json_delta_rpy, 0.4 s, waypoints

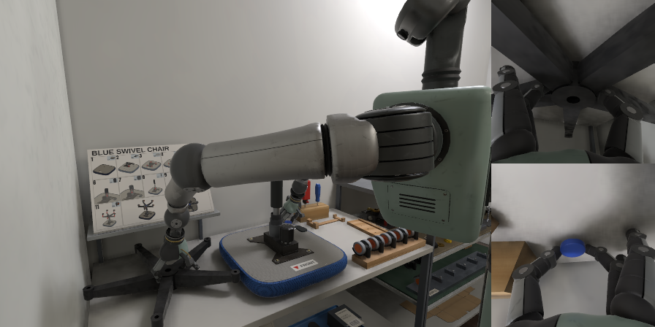R 732 -419 19, 38 -12 -92, 31 95 0, 33, tips 0 -26 145, 23 84 142, 0 24 147, -23 79 145. L 707 289 49, 29 -1 -96, 0 100 -1, 60, tips 0 42 145, 23 -90 139, 0 -36 146, -23 -92 138. Base. Camera -57 690 568, 69 -70 -17, -71 -70 -2

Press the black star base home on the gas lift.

{"right": {"position": {"x": 0.5, "y": -0.2, "z": 10.5}, "rotation": {"roll": -0.3, "pitch": 0.0, "yaw": 0.0}, "grip": 0.15, "thumb": {"thumb_x": 0.0, "thumb_y": 9.6, "thumb_z": -2.8}, "index": {"index_x": 0.0, "index_y": -3.3, "index_z": 1.8}, "middle": {"middle_x": 0.0, "middle_y": -15.8, "middle_z": -4.9}, "ring": {"ring_x": 0.0, "ring_y": -0.1, "ring_z": 0.1}}, "left": {"position": {"x": 0.5, "y": -0.5, "z": 12.6}, "rotation": {"roll": 0.2, "pitch": 0.0, "yaw": 0.1}, "grip": 0.36, "thumb": {"thumb_x": 0.0, "thumb_y": -31.8, "thumb_z": -8.6}, "index": {"index_x": 0.0, "index_y": 2.0, "index_z": 0.6}, "middle": {"middle_x": 0.0, "middle_y": 47.2, "middle_z": -20.0}, "ring": {"ring_x": 0.0, "ring_y": 4.1, "ring_z": 3.0}}}
